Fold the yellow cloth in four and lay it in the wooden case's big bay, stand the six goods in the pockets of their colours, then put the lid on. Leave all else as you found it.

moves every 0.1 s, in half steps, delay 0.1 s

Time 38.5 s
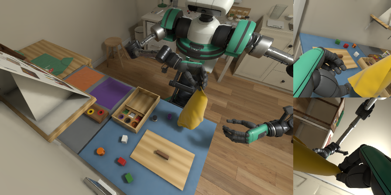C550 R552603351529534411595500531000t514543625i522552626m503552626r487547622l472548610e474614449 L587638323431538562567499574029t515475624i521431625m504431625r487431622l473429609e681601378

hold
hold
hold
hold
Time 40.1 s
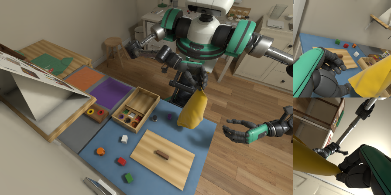C550 R552603351529534411595500531000t514543625i522552626m503552626r487547622l472548610e474614449 L587638323431538562567499574029t515475624i521431625m504431625r487431622l473429609e681601378

hold
hold
hold
hold
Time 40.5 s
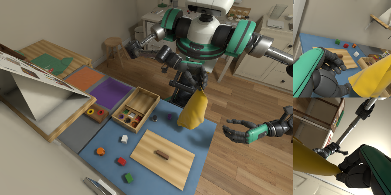C550 R552603351529535411595500531000t514543625i522552626m503552626r487547622l472548610e474614449 L587638323431538562567499574029t515475624i521431625m504431625r487431622l473429609e681601378

hold
hold
hold
hold
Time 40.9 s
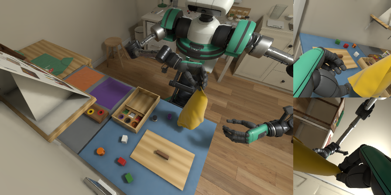C550 R552603351529534411595500531000t514543625i522552626m503552626r487547622l472548610e474614449 L587638323431538562567499574029t515475624i521431625m504431625r487431622l473429609e681601378

hold
hold
hold
hold
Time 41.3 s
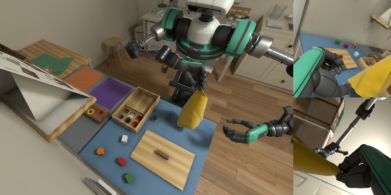C550 R552603351529534411595500531000t514543625i522552626m503552626r487547622l472548610e474614449 L587638323431538562567499574029t515475624i521431625m504431625r487431622l473429609e681601378

hold
hold
hold
hold
